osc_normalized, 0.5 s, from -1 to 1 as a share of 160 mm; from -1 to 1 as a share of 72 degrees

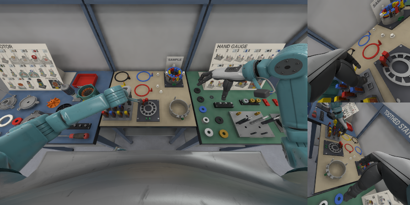R 388 -254 252, 0 0 -100, 71 71 0, 96, tips 15 -12 123, 21 106 124, 4 106 125. L 434 139 99, 1 0 -100, -99 -12 -1, 20, tips 15 -22 125, 15 -71 126, 6 -44 71. Base. Camera 110 0 612, 51 0 -86, 0 -100 0

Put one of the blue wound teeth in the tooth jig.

[0.000, 0.000, 0.000, 0.000, 0.000, 0.000, -1.00, 0.000, 0.000, 0.000, 0.000, 0.000, 0.000, 0.000, 0.000, 0.000, -0.101, 0.382, -0.032, 0.001, 0.009, -0.087, 0.58, 0.000, 0.000, 0.000, 0.000, 0.000, 0.000, 0.000, 0.000, 0.015, 0.000, 0.000, 0.000]
